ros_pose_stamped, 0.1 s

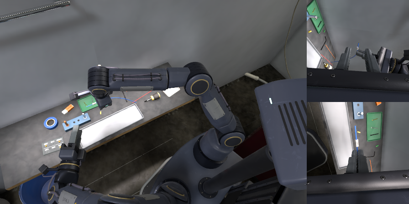R 526 111 239, 29 -6 -96, 92 -27 29, 1. L 485 255 231, 68 -73 -5, 6 -2 100, 30. Base. Camera 106 310 966, 31 -41 -86, -73 -68 7
right_pose: {position: {x: 0.5263, y: 0.1110, z: 0.2391}, orientation: {x: 0.792, y: 0.592, z: 0.098, w: 0.111}}
right_gripper: {position: 0.0010}
left_pose: {position: {x: 0.4855, y: 0.2548, z: 0.2311}, orientation: {x: 0.670, y: 0.275, z: 0.243, w: 0.645}}
left_gripper: {position: 0.0302}
base: {forward: 0.0000, left: 0.0000, turn_left: 0.000}

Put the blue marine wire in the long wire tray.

right_pose: {position: {x: 0.5186, y: 0.1245, z: 0.2391}, orientation: {x: 0.783, y: 0.597, z: 0.130, w: 0.113}}
right_gripper: {position: 0.0027}
left_pose: {position: {x: 0.4797, y: 0.3026, z: 0.2300}, orientation: {x: 0.670, y: 0.275, z: 0.243, w: 0.646}}
base: {forward: 0.0000, left: 0.0001, turn_left: 0.000}
